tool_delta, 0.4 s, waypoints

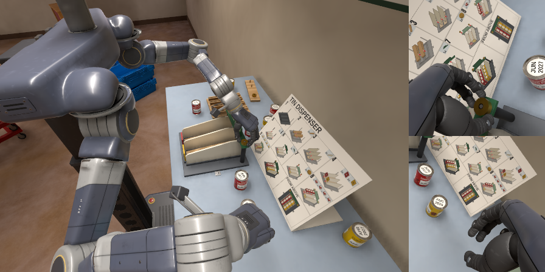R 59 478 169, 0 100 0, 76 0 64, 21, tips 15 29 124, 24 65 126, 7 65 126, -10 40 66, -22 39 60. L 132 578 565, 0 100 1, -85 0 52, 23, tips 22 -27 124, 26 -68 126, 4 -62 124, -10 -43 56, -22 -41 51. Base. Camera 720, -4 69 72, 100 5 0

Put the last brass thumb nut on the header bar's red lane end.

R500500500i500500500m500500500r500500499l501500500 L500500500500500500508t494503500i498499499m502493501r501504506l501502507 B500500500
